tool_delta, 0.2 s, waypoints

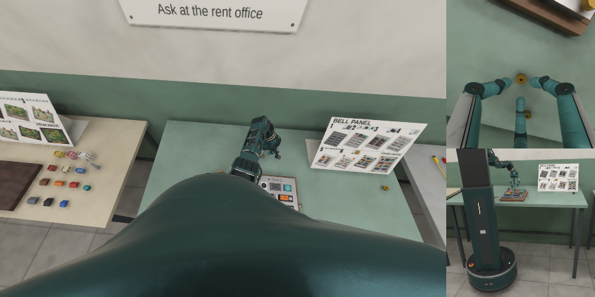R 230 802 404, 0 100 0, -97 0 25, 38, tips 0 -27 152, 24 14 152, -24 14 153. Base. Head -7 62. Camera 1707, 0 88 47, 100 0 0

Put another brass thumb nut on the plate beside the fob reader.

R500500525500500502499t500501500i499500500m500500500 B500500500
